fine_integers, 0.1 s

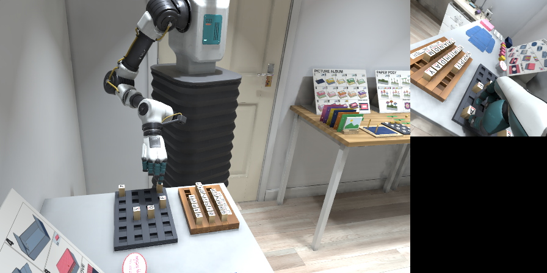R 299 -341 53, 4 -1 -100, 94 -34 5, 11, tips 15 28 125, 15 65 125, 6 43 75, -10 40 66, -22 39 60. Base. Camera 1031 -716 578, -73 55 -41, 57 82 7
29950,-34139,5308,25394,17860,417,1132,1512,2789,12466,1498,6499,12511,650,4342,7462,-990,4025,6596,-2171,3901,5988,0,0,0

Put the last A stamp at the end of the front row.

30138,-34108,5306,25390,17863,413,1148,1532,2764,12426,1475,6507,12508,643,4343,7473,-991,4026,6608,-2151,3903,5995,-7,-1,5
